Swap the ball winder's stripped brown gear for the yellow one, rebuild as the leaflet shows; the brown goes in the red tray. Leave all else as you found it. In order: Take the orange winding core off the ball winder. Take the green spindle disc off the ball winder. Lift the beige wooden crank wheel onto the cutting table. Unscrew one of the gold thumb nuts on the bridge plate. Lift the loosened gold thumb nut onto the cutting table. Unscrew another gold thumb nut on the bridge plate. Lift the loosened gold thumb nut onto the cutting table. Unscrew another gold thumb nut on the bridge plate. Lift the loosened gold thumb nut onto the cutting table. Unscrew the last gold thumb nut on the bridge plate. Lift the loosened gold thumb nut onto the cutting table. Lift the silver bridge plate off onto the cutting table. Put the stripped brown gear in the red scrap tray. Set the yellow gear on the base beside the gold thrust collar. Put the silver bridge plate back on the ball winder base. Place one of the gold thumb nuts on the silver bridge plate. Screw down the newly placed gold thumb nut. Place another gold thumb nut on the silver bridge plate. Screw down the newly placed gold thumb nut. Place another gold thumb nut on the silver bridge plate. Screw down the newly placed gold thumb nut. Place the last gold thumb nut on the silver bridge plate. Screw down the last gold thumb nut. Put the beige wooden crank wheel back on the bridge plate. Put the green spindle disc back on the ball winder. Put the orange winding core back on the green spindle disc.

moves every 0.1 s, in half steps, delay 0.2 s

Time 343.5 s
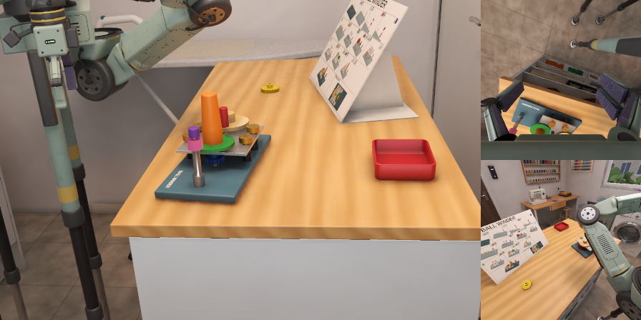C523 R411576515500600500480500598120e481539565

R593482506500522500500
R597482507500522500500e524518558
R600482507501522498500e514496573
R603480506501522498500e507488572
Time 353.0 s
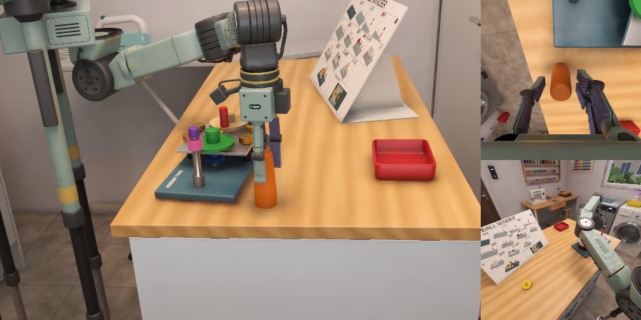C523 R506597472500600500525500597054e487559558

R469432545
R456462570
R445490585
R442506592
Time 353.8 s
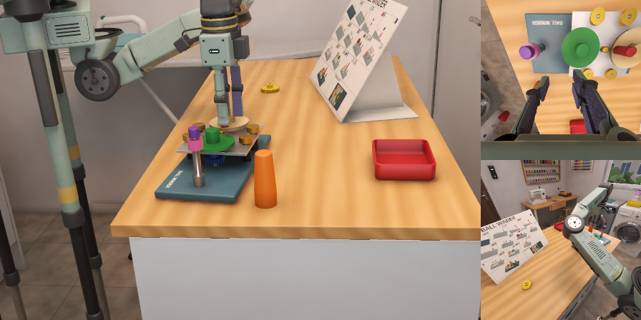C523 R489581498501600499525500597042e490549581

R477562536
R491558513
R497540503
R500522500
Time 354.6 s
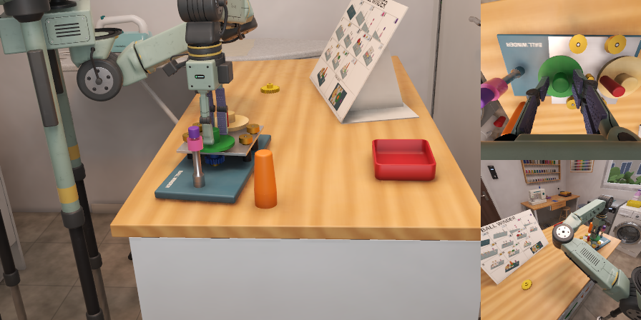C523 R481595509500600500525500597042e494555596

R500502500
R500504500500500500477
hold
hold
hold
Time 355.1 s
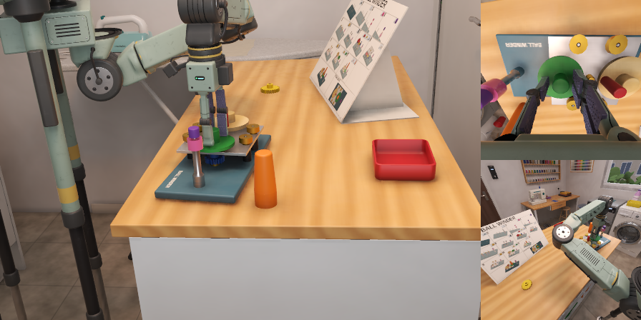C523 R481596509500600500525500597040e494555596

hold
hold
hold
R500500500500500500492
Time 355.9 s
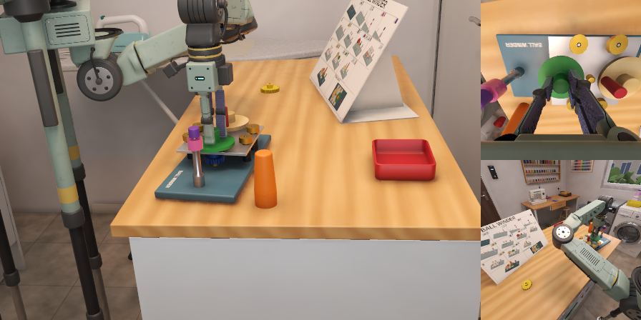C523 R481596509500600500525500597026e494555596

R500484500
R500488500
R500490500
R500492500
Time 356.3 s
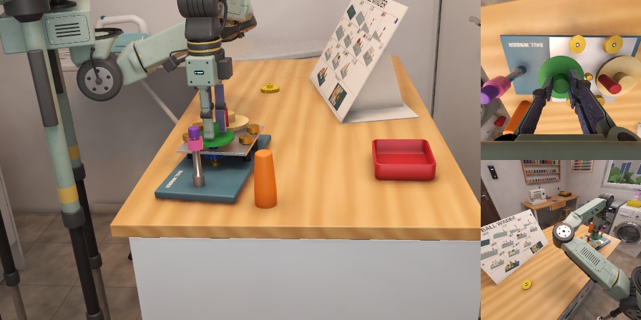C523 R481593509500600500525500597026e493554596

R500490500
R500488500
R500492500
R500494500
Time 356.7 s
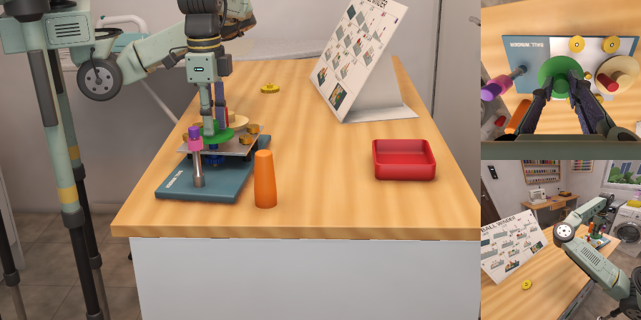C523 R481591509500600500525500597026e493553595

R500492500
R500494500
R500496500
hold
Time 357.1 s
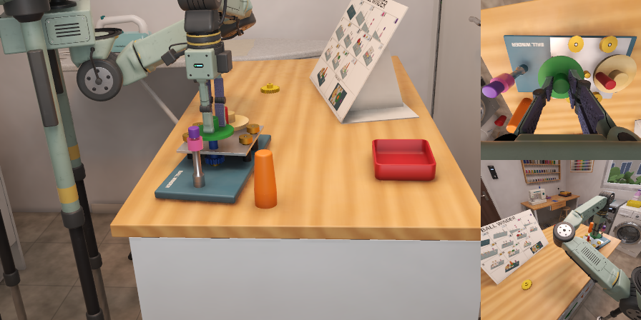C523 R481590509500600500525500597026e493553595

hold
hold
R503486500
R511472499
R539466494
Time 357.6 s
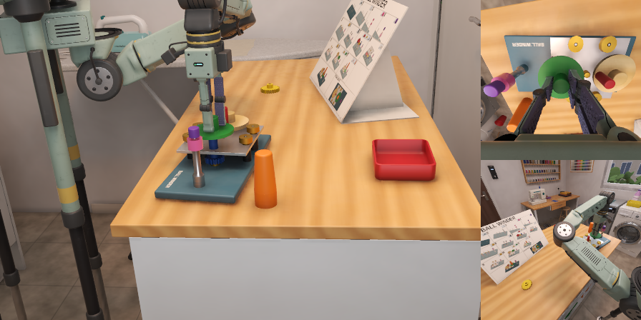C523 R481589509500600500525500597026e493552595

R569474488
R588498483
R597522483
R599536483
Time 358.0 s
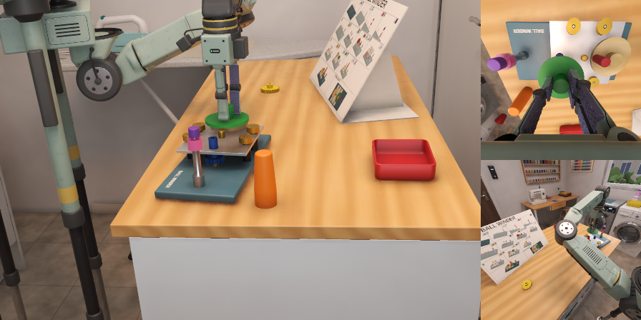C523 R492583507499600500526500597026e492551593

R597542483
R584556485
R563570488
R535578493
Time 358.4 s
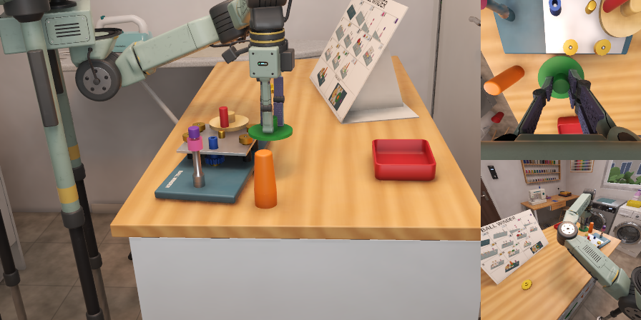C523 R512591503499600500525500597026e494556588

R513578498
R500558500
R499538502
R500520500
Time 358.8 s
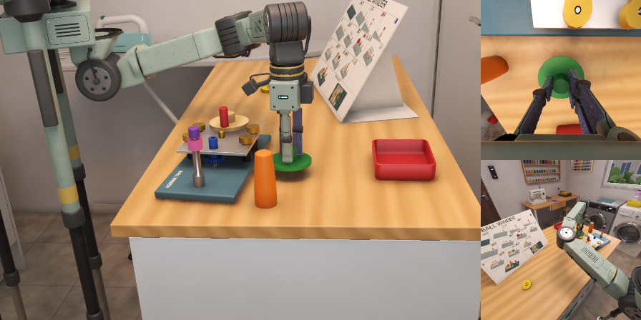C523 R519607502500600500525500597026e496563587

R500510500
R500504500
R500502500500500500516
R500502500
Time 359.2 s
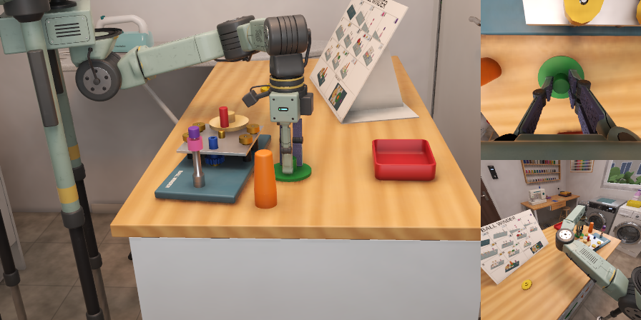C523 R518611502500600500525500597026e497566588

hold
hold
hold
hold
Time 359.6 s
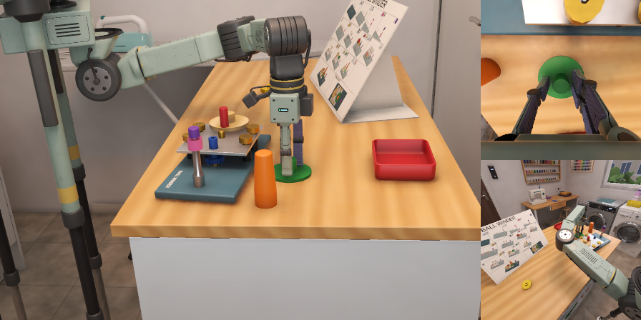C523 R518611502500600500525500597042e497566588

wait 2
R500482500
R500462500500498500500
R499438502498482499500
R495422506500464500500
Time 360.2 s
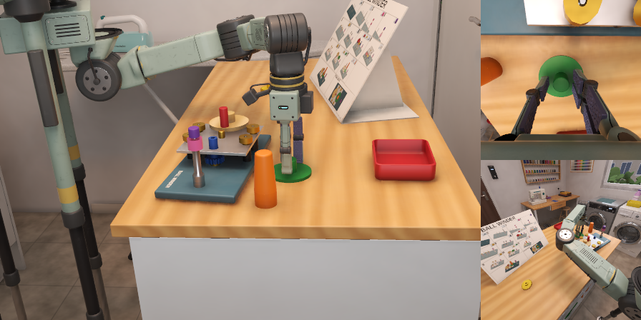C523 R518609502500600500525500597042e496566588

R477422527500452500500
R455436549500448500500
R447446562500444500500
R441448568502442501500
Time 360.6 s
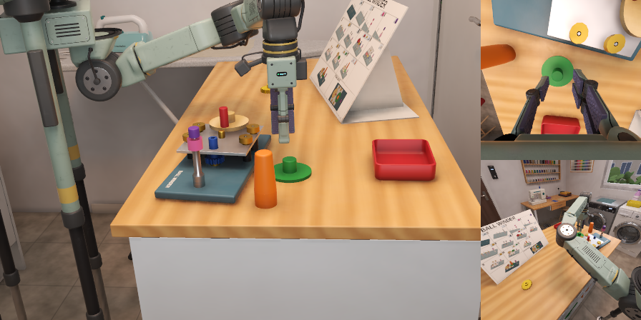C523 R515593506501600500498500600042e494557589

R441450568502444501500
R440452570500444503500
R437462570500442503500
R437478570500442503500
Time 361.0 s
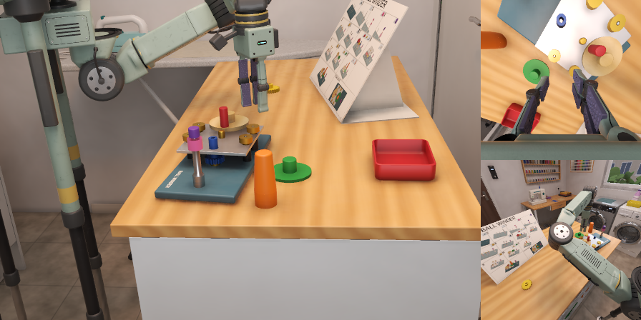C523 R503582520501600500458501591042e491549604

R445514561502444501500
R457548550502446501500e485508561
R475566529500456503500e506536536
R491566511500468503500e513536519
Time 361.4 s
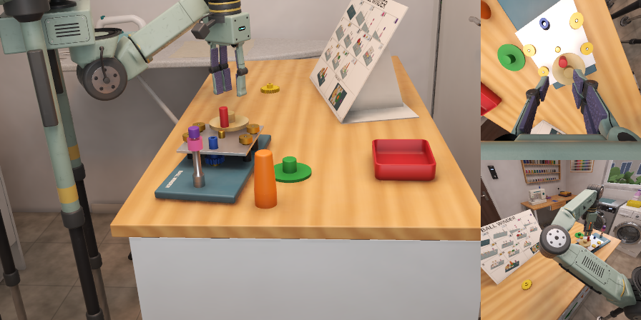C523 R491581534501600500424501565042e484542620

R499550502502482501500
R500532500
R500518500
R501508498
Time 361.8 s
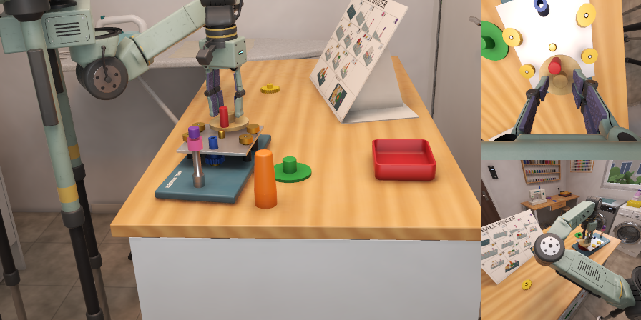C523 R488593536501600500412500548042e485548625

R500504500
R500502500
hold
hold
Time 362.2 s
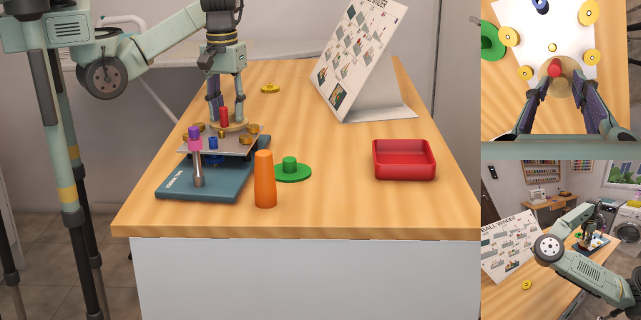C523 R489595536500600500412500548042e485549625

R500502500
R500502500499500502477
R500502500
hold
hold
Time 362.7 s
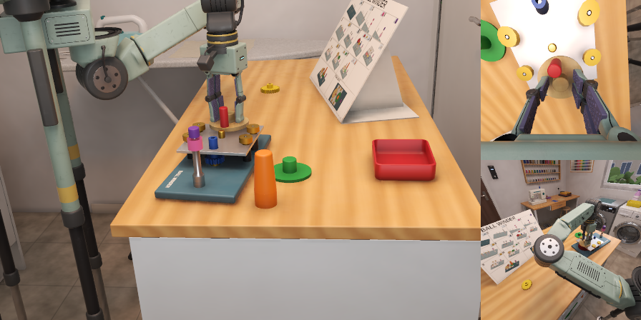C523 R489595536500600500412500548040e486549625

hold
hold
hold
R500500500500500500492
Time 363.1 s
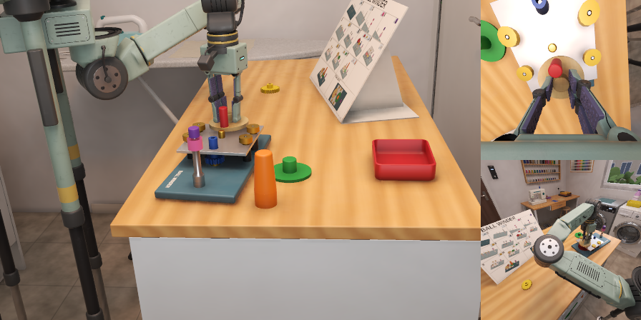C523 R489596536500600500412500548026e486550626

hold
R500494500
R500488500
R500484500
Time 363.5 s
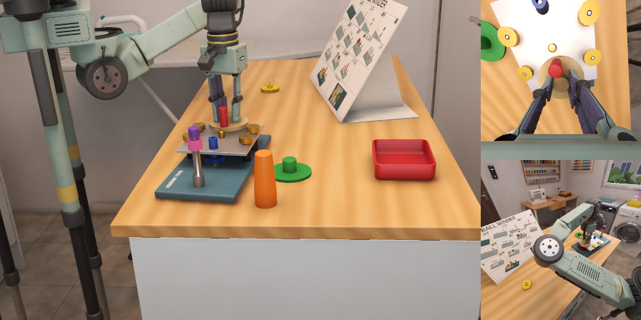C523 R489595536500600500412500548026e486550626

R500484500
R500486500
R500490500
R500490500
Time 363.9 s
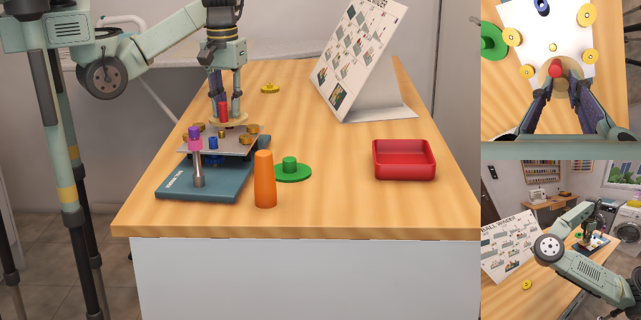C523 R489593536500600499412500548026e485549625

R500488500
R500490500
R500496500
R500494500
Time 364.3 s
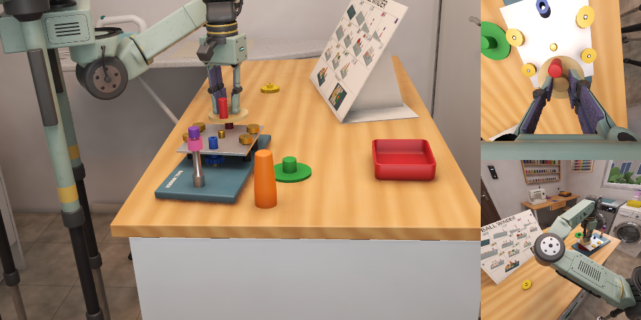C523 R489591536500600499412500548026e485548625

R499492502
R500492500
R500496500
hold
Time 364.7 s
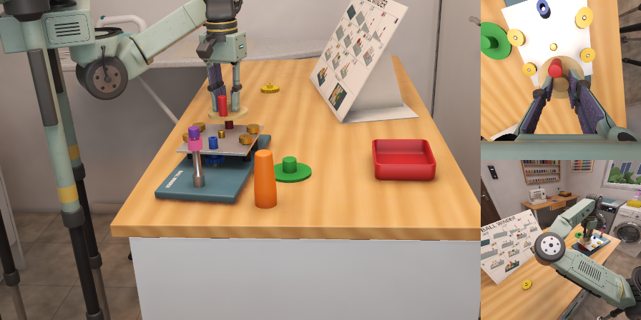C523 R489589536500600500412500548026e485547625

hold
R503484503
R509470508
R528468529501500498500
R548478552
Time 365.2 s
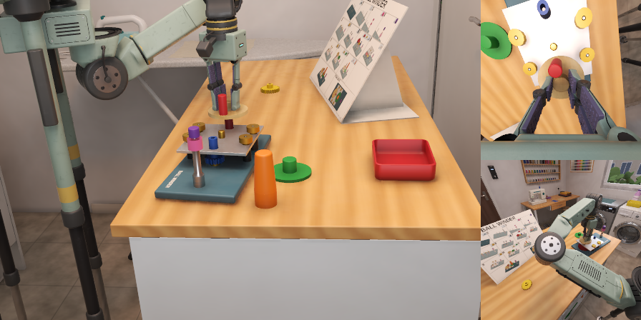C523 R489588537500600500412500548026e484546625

R563504565500500500500
R566534567
R562554563
R562562563
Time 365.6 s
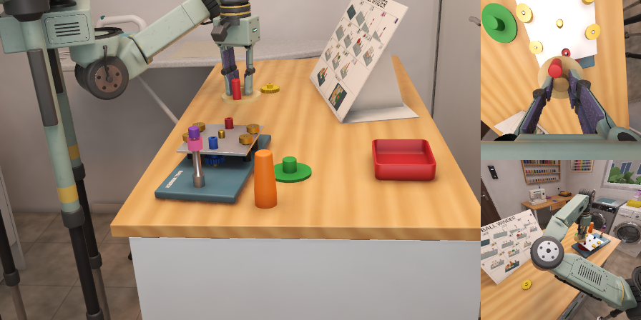C523 R498584546500600500412500548026e482548631

R560562562
R559562561e482528542
R552558553e478508534
R543552545e483508525
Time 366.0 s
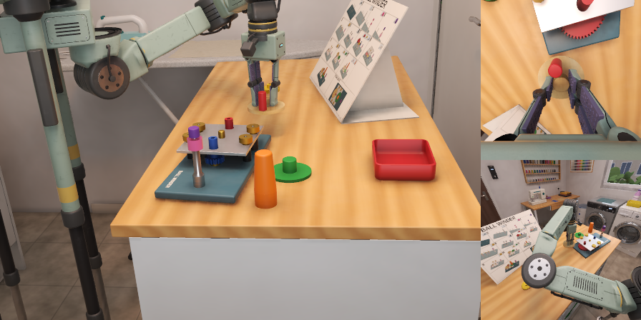C523 R511596559500600500412500548026e481558641

R526540525e494516516
R509532511e498512509
R502520501e499506504
R500510500
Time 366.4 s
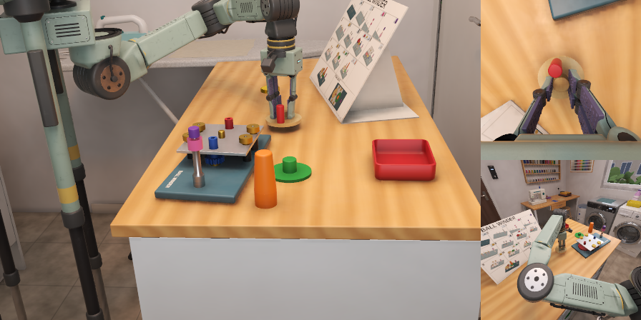C523 R520608568500600500412500548026e478561647

R500504500
R500502500500500500516
hold
hold
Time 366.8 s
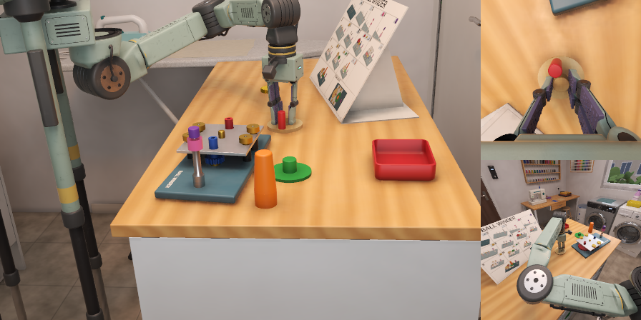C523 R521611569500600500412500548026e478562647

hold
hold
hold
hold
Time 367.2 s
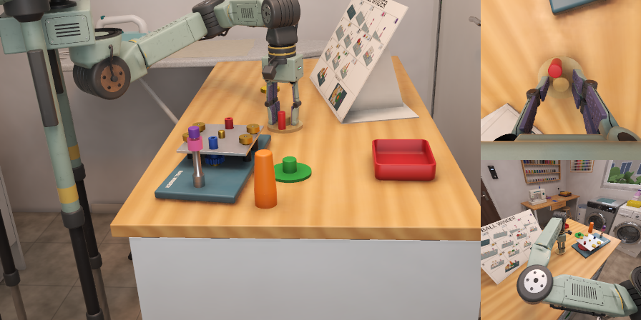C523 R521611569500600500412500548042e478562648

hold
R498482499
R498460499500506500496
R498434499500534500500
R492420493500568500500
R466434476500588500500
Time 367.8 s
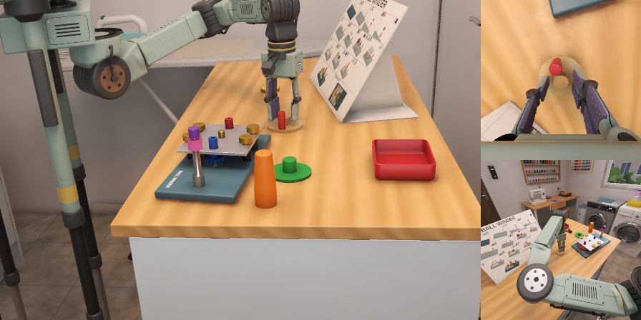C523 R520607569500600500413500550042e478560647

R438456455500598500500e503472481
R423474442502604501500e508476475
R417482437502604501500
R417490440500602500500e526508464
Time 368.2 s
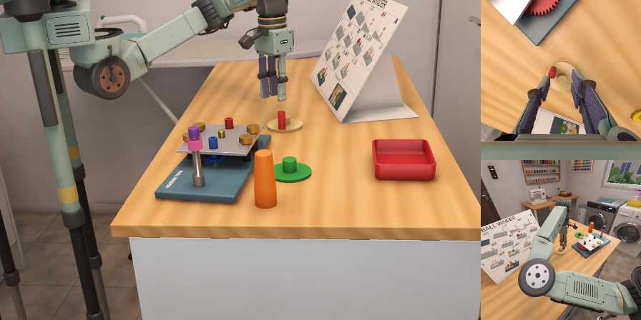C523 R514593564500600499456501590038e478556644

R417490440500604500500e517488462
R416488438500604500500e521488454
R416488438500604503500e531504442
R419492441500602503500e533510436
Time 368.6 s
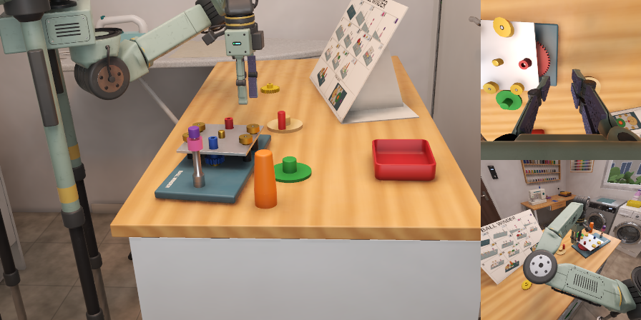C523 R496590551501600500531500595038e482554637

R422502441502600501500e522492440
R435524452500590500500e520504452
R455544467499574502500e524530463
R479546485499542502500
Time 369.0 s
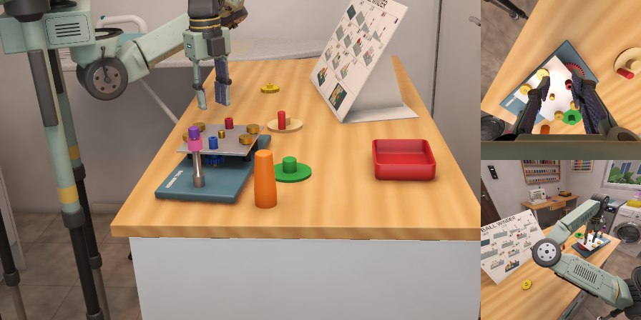C523 R478588538501600500588499547038e488553624

R494536495
R500520500
R502510501
R500506500
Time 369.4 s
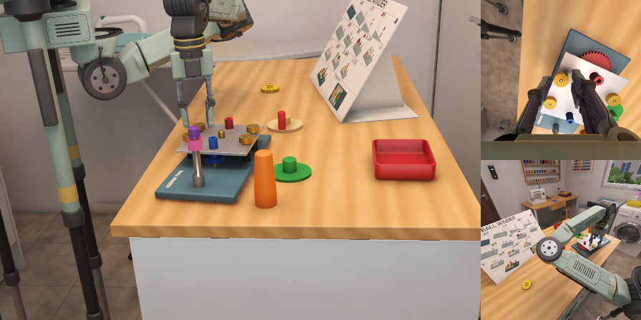C523 R472597533501600500599499514038e491558619

hold
hold
hold
R500502500
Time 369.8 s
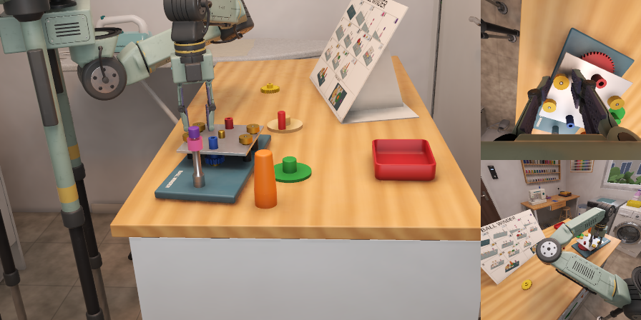C523 R472598534501600500599500514038e492559619

R501502498500500500481
hold
hold
hold
hold
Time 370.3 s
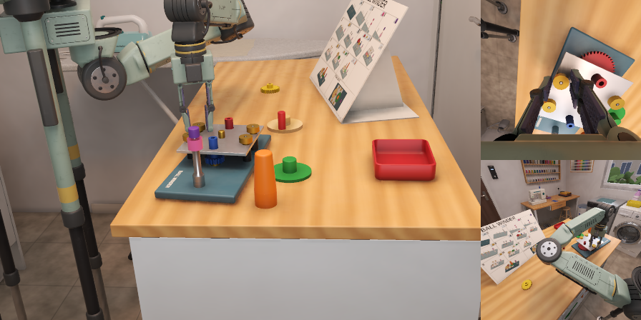C523 R472599533500600500599500514029e492560619

hold
R500500500500500500492
hold
R500500500500492500500
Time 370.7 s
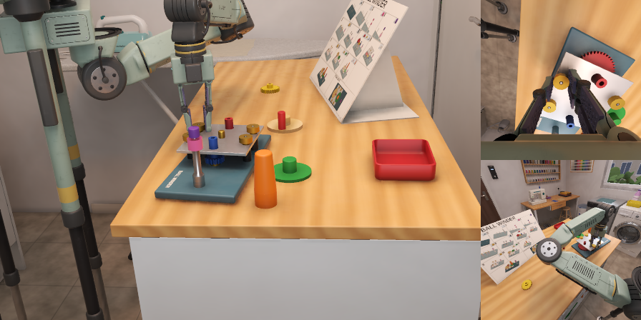C523 R472599533500600500599500514026e492560619

R500500500500450500500
R500500500500406500500
R500500500500386500500
R499500502500382500500e478458513
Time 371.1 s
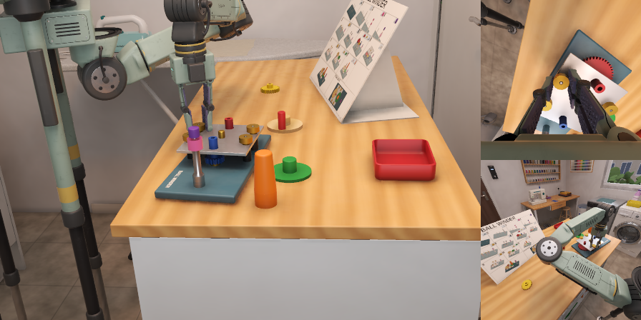C523 R472599533500600500592500538026e491558620

R499500502499380502500e485476508
R499500502499378502500e495492503
R497500500499378502500e503506500
R497500500499380502500e501502498
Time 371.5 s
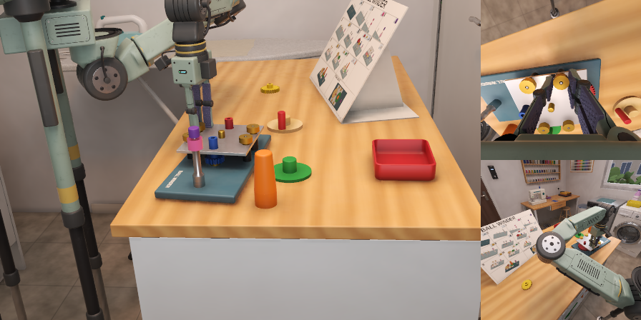C523 R473599533501600500529500596026e486549622

R497500500499382502500e497496500
R497500500499378502500e500504500
R498500499499380502500e503506500
R497500497499378502500e504506498
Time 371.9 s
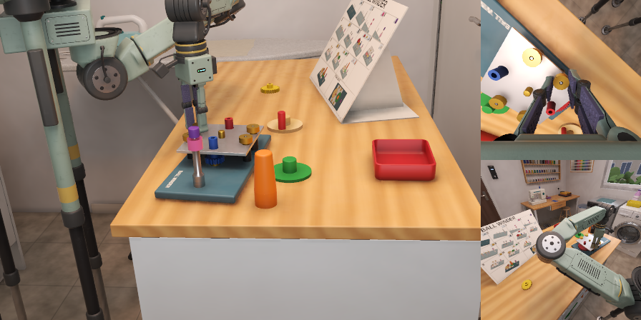C523 R473599534500600500444500583026e486548622

R497500497500380500500e504504498
R497500497500382500500e505510497
R497500497497380500500e503508500
R498500496497380500500e499500502
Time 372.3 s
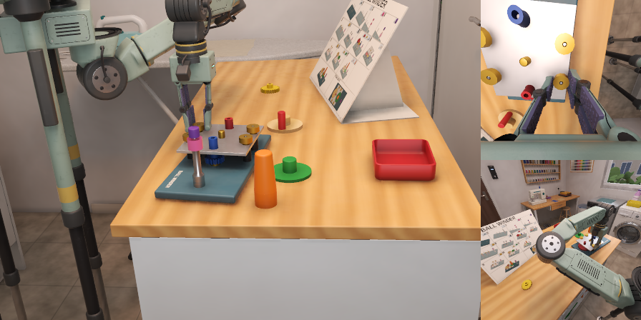C523 R473599534500600501400500507026e487549622

R500500497498380499500e500500500
R500500497500380500500e503504497
R500500497500380500500e500500500
R500500497498378499500e500500500
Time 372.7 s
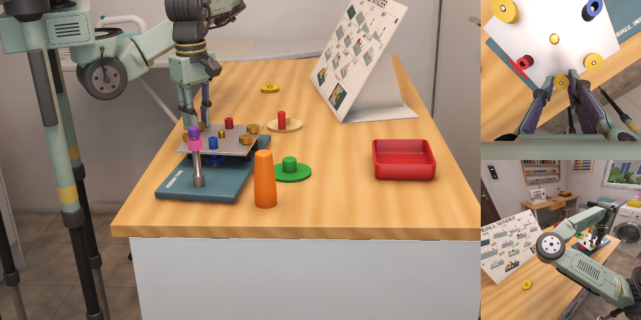C523 R472599534500600500431500427026e487549622

R500500497498380499500e503504500
R500500497498378499500e501500498
R501500498500380500500e499498502
R501500498500390500510
